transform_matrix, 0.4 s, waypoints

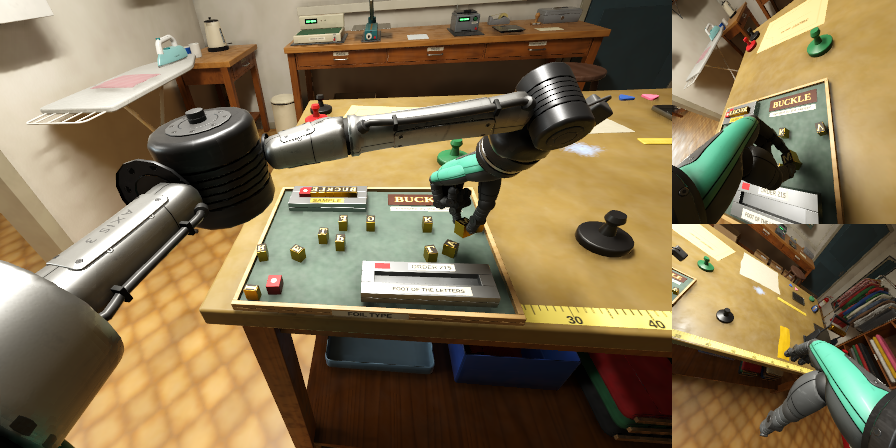R 415 -418 343, 0 0 -100, 100 0 0, 96, tips 15 -12 123, 21 106 124, 4 106 125, -13 107 122, -28 104 102. L 583 47 77, -6 -8 -100, -65 -76 10, 6, tips 15 -32 124, 15 -62 126, 7 -44 64, -10 -41 57, -21 -40 52. Base. Head 26 31. Camera 150 40 399, 68 38 -62, 43 -90 -7
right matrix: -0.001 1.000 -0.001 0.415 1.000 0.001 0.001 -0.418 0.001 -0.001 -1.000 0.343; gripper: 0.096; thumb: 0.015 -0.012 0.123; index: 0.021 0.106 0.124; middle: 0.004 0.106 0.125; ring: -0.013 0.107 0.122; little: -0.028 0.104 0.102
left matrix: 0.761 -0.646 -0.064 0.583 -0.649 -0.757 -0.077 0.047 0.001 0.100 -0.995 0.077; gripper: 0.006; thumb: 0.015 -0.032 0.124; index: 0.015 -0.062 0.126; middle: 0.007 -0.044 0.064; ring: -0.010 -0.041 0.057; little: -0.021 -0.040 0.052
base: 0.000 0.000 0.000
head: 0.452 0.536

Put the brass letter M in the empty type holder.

right matrix: 0.000 1.000 0.000 0.415 1.000 0.000 0.000 -0.419 0.000 0.000 -1.000 0.342
left matrix: 0.391 -0.896 -0.211 0.517 -0.920 -0.380 -0.090 0.023 0.000 0.230 -0.973 0.074; gripper: 0.000; thumb: 0.017 -0.049 0.119; index: 0.018 -0.045 0.120; middle: 0.007 -0.045 0.062; ring: -0.010 -0.044 0.056; little: -0.022 -0.042 0.051
